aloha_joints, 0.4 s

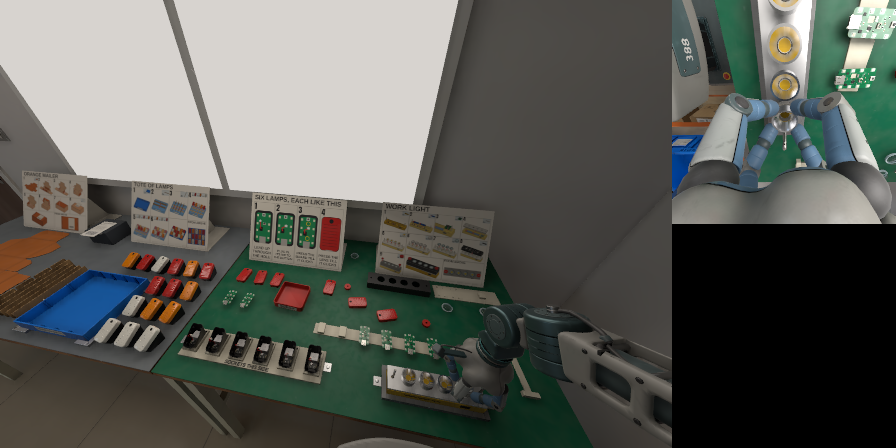R joints 89 -104 -7 138 0 49 62, 299 -102 76, 0 0 -100, 69 -73 0, 31, tips 0 -23 157, 25 0 157, 0 27 157, -25 0 157. Torso joints 522. Base. Camera 27 176 712, 81 13 -57, 15 -99 0
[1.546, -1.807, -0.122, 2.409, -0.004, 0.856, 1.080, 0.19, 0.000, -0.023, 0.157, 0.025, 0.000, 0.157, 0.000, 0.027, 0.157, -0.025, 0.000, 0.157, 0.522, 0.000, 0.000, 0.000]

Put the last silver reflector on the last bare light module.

[1.542, -1.807, -0.106, 2.424, -0.004, 0.823, 1.084, 0.16, 0.000, -0.022, 0.157, 0.023, 0.000, 0.157, 0.000, 0.025, 0.157, -0.024, 0.000, 0.157, 0.522, 0.000, 0.000, 0.000]
